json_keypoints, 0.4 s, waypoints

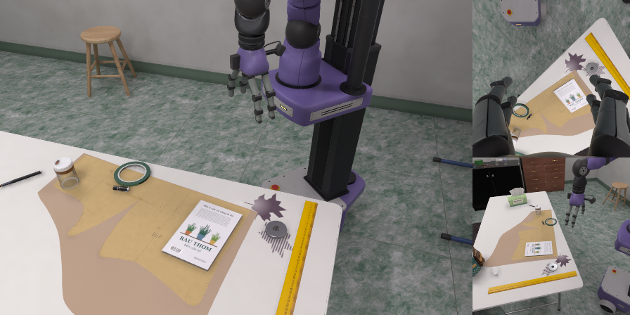R 409 282 271, 0 0 -100, -3 100 0, 123, tips 18 -70 147, 18 70 147, -18 70 147, -18 -70 147. Camera 813 1013 773, -34 -69 -63, -89 45 -1
{"arm": {"points": [408.7, 281.9, 390.8, 411.0, 210.3, 270.8, 406.5, 353.7, 270.9], "thumb": [18.4, -69.8, 147.0], "index": [18.4, 69.6, 147.1], "middle": [-18.4, 69.6, 147.1], "ring": [-18.4, -69.6, 147.1]}}

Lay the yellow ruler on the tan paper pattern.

{"arm": {"points": [417.1, 340.1, 352.8, 426.8, 284.4, 232.9, 406.9, 395.1, 232.7], "thumb": [18.4, -56.2, 146.8], "index": [18.4, 50.8, 147.0], "middle": [-18.4, 50.8, 147.0], "ring": [-18.4, -50.8, 147.0]}}
